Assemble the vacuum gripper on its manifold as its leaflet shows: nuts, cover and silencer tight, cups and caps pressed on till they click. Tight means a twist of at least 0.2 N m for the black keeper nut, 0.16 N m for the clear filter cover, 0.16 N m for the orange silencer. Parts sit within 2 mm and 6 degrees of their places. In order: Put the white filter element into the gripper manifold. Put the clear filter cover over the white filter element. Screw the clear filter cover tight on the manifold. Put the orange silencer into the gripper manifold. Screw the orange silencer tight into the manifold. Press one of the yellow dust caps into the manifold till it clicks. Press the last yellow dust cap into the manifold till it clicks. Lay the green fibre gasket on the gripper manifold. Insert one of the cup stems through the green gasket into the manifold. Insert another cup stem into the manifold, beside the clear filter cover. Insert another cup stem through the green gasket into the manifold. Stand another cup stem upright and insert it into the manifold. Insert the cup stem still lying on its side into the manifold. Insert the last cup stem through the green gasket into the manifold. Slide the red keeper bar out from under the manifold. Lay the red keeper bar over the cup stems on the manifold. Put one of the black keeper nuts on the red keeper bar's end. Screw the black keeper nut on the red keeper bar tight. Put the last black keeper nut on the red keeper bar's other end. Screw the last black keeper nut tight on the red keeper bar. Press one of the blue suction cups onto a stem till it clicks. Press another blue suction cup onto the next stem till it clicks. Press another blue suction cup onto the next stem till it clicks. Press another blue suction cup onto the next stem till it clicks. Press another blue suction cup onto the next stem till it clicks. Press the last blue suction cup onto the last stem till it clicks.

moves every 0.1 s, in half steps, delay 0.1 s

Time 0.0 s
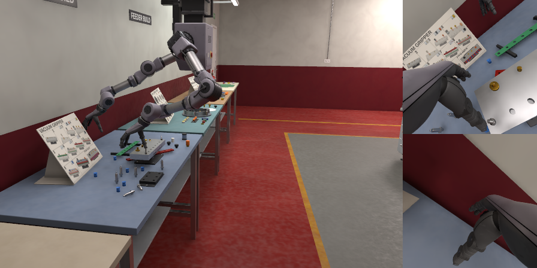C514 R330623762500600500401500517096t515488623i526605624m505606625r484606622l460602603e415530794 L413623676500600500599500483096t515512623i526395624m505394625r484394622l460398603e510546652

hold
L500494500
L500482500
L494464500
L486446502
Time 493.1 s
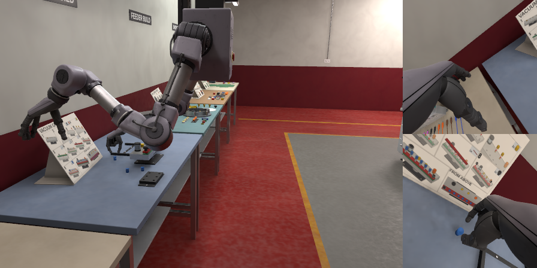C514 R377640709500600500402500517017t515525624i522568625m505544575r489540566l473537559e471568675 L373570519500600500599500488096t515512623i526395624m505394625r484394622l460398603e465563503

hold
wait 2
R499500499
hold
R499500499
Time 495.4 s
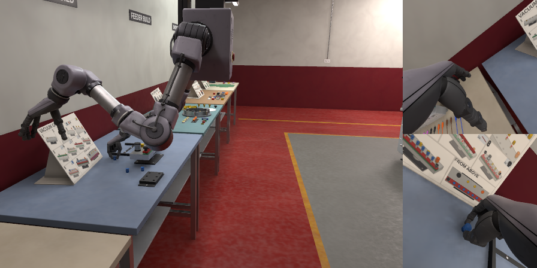C514 R377649709500600501401500517004t514533624i522560625m505544569r489540561l473537555e466566674 L373570519500600500599500488096t515512623i526395624m505394625r484394622l460398603e465563503

R528466501m500500497l500501498
R547450500
R572432498m500500497r500501497l500501498
R589424498
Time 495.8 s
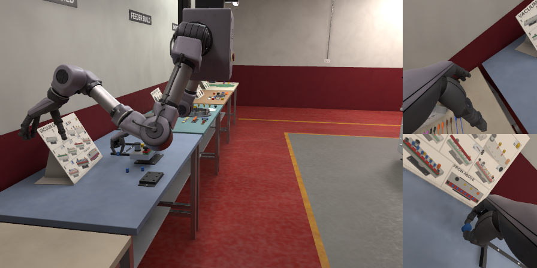C514 R384641709500600501401500517004t514533623i522560625m505544566r489540559l473538553e477570675 L373570519500600500599500488096t515512623i526395624m505394625r484394622l460398603e465563503

R599418497
R600418498m500501498r500501499l500501499
R600420498
R603426498
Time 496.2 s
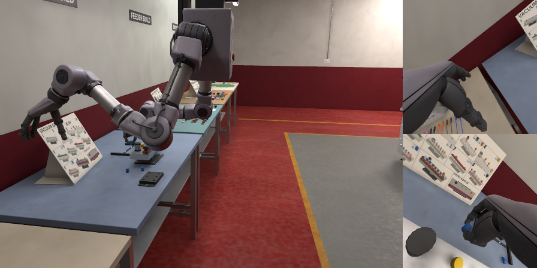C514 R404624708499600501402499517004t514533623i522560625m505545563r488542556l472539552e503573680 L373570519500600500599500488096t515512623i526395624m505394625r484394622l460398603e465563503

R603442498
R600460498
R588482496496500498500
R569502497
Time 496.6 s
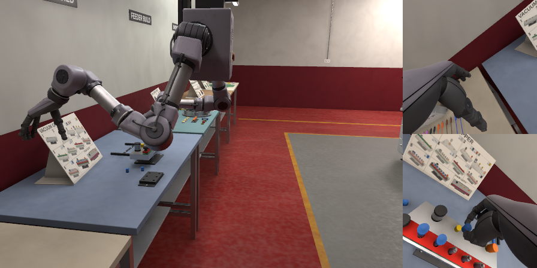C514 R422614708499600501402499517004t514533623i522560625m505545562r488542556l472539551e527564693 L373570519500600500599500488096t515512623i526395624m505394625r484394622l460398603e465563503

R542512498
R521514499
R506508500
hold
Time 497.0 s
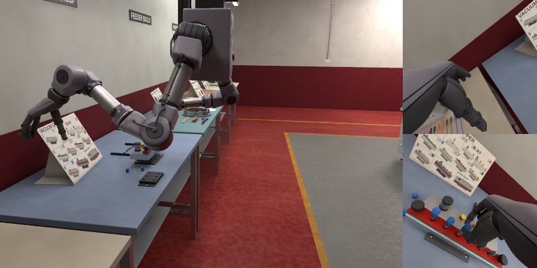C514 R432615707500600500402500517004t514533623i522560625m505545562r488542556l472539551e537557698 L373570519500600500599500488096t515512623i526395624m505394625r484394622l460398603e465563503

hold
R501504499t504513496r500501500l500501499
R501506499
R501508499
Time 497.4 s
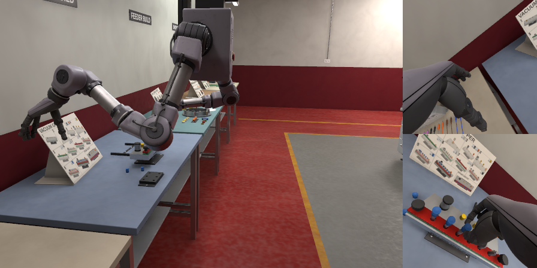C514 R432616707500600500402500517004t514533624i522560625m505545562r488542556l472540551e537558698 L373570519500600500599500488096t515512623i526395624m505394625r484394622l460398603e465563503

R501510501
R500512500
R500514500
R500512500
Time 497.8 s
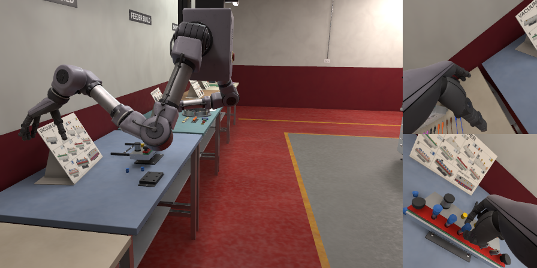C514 R433618707500600500402500517004t515533624i522560625m505545562r488543556l472540550e537559697 L373570519500600500599500488096t515512623i526395624m505394625r484394622l460398603e465563503

R500512500
hold
hold
hold
R503502500
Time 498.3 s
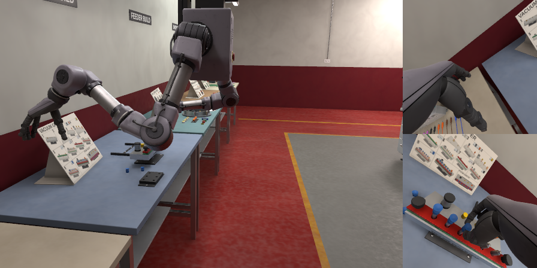C514 R432619707500600500401500517004t514533624i522559625m505545562r488543556l472540550e537560695 L373570519500600500599500488096t515512623i526395624m505394625r484394622l460398603e465563503

R503496500
hold
hold
hold
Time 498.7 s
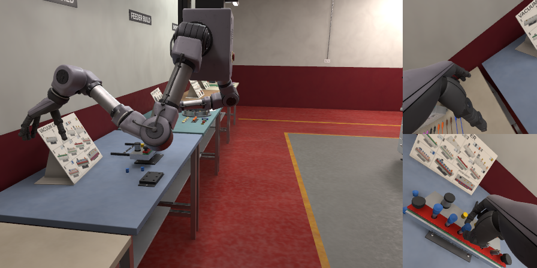C514 R433618707500600500402500517004t515533624i522560625m505545562r488543556l472540550e537559696 L373570519500600500599500488096t515512623i526395624m505394625r484394622l460398603e465564503

hold
R500498500
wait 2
R500498500500496500500t502507498i499494498
R500498500500494500500t500499500i500499500
R499498501500494500500i500501500
R499498501500494500500t500499500
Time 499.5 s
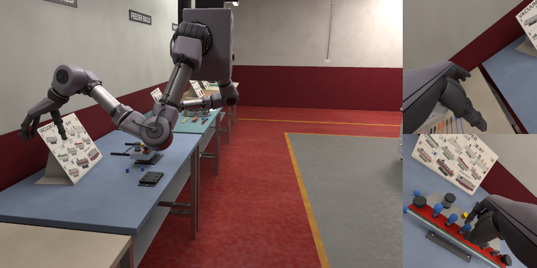C514 R433618707500600500401500515005t515533624i522560625m505545562r488543556l472540550e537558697 L373570519500600500599500488096t515512623i526395624m505394625r484394622l460398603e465563503

R500500500500492500500i500501500
R500500500500494500500t500499500i500501500
R499494499500496500500t500498500i500502500
R497484494500496500500t500499500i500501500
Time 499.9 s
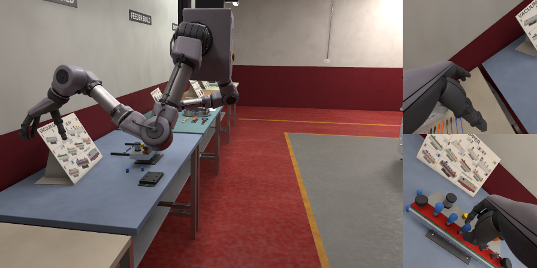C514 R433618707500600500401500511008t514531624i522562625m505545562r488543556l472540550e537557698 L373570519500600500599500488096t515512623i526395624m505394625r484394622l460398603e465563503

R489474480500492500500t500496500i500503500m500500501r500500501l500500501
R478466463500488500500t500496500i500504500m500499505r500498505l500499504
R461468435500480500500t501496500m500498507r500497507l501497505
R448478414500472500500i500503500m500498508r500498507l501498506
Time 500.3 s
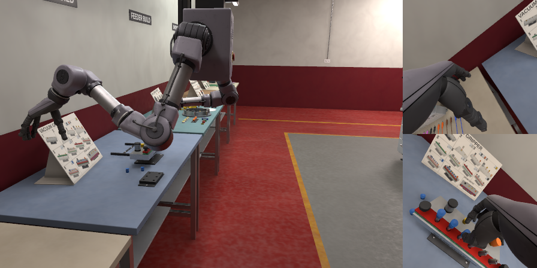C514 R430613703500600500400500505013t514527624i522565625m505545564r488542558l472540552e536558698 L373570519500600500599500488096t515512623i526395624m505394625r484394622l460398603e465563503

R442502401499468499500m500500506r500499505l500499505
R442526398499464499500m500500505
R444554404500464500500r500500502l500500502
R450572412500464500500
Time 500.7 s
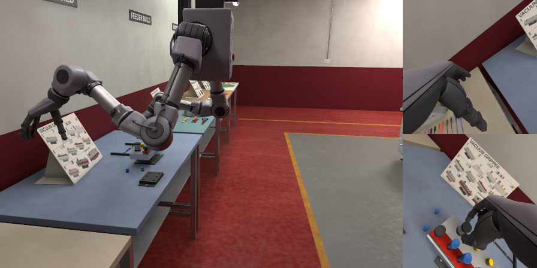C514 R421612687500600500401500487015t515526624i522568625m505543572r489540565l473538558e522573676 L373570519500600500599500488096t515512623i526395624m505394625r484394622l460398603e465564503

R451586417500464500500
R457586425500466500500
R465580437500472500500
R473568451500478500500
